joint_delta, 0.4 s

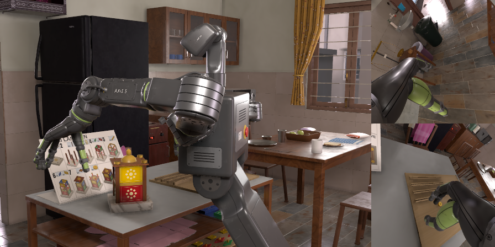R joints 112 104 -118 118 46 -81 85, 335 -560 178, 1 1 -100, 42 -91 -1, 36, tips 14 21 124, 24 73 126, 6 72 125, -10 40 66, -22 39 60. L joints 57 119 -45 134 96 -55 26, 312 398 327, 1 0 -100, -100 0 -1, 96, tips 15 12 123, 21 -106 124, 4 -106 125, -13 -107 122, -28 -104 102. Torso joints 447. Base. Camera -313 1326 574, 31 -94 -12, -95 -31 1

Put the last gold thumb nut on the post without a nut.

R469517431320478637513500t500500500m500500500r500500500l500500500 L500500500500499500500500 B500500500
